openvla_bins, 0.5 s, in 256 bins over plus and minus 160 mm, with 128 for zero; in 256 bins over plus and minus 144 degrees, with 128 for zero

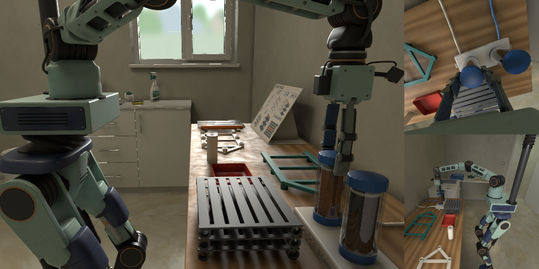R 265 49 558, -1 97 23, -4 23 -97, 57. Base. Camera 354, -1 -97 -23

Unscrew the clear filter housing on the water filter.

127 132 130 128 127 128 77 128 128 128
